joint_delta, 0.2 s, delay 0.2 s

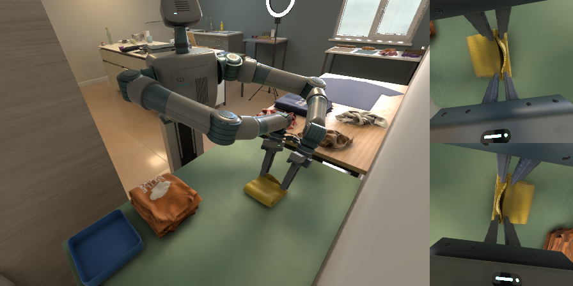R joints 79 -23 -107 76 79 -102 89, 455 179 41, 16 -41 -90, 18 -88 44, 16. L joints 68 53 -86 106 89 -60 -121, 564 199 41, 2 -44 -90, -18 88 -43, 16. Torso joints 687. Base. Camera 936 -346 699, -72 40 -57, 51 86 -4

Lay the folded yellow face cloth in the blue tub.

R502502508505498507497503 L508503497507493485516503 B500500500
